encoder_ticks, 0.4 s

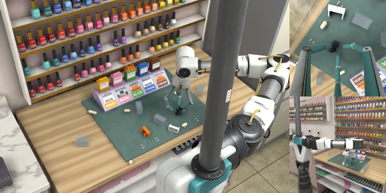R joints 102 73 -106 121 87 -81 37, 499 -371 34, 0 1 -100, 98 19 0, 44, tips 0 -29 200, 25 14 199, -24 14 200. Torso joints 290. Base. Camera -329 477 1192, 58 -45 -68, -59 -81 4
3208,2879,839,3422,3035,1131,2468,44,0,-29,200,25,14,199,-24,14,200,290,0,0,2048

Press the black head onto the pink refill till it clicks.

3195,2907,834,3453,3011,1147,2474,44,0,-27,200,25,14,199,-25,14,199,290,0,0,2048
